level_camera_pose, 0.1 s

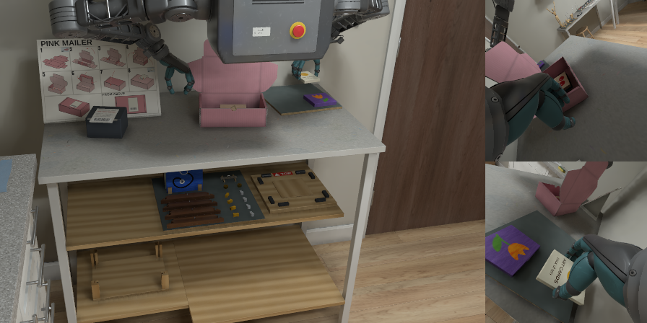R 300 755 2202, 1 100 0, -91 1 -42, 69, tips 16 4 125, 21 88 126, 4 89 125, -13 88 122. L -202 708 1850, 0 100 1, -99 0 -11, 32, tips 15 -23 124, 21 -71 125, 4 -70 125, -13 -71 122. Base. Camera 1732, 2 47 88, 100 -4 0
R575689800501600500409501458069t500500500i500500500m500500500r500500500 L449677712500600501401500489032t500500500i500500500m500500500r500500500 B500500500

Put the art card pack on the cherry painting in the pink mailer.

R575688800501600500409501458054t500520499i500490500m500492499r500498500 L449677712500600501401500489033
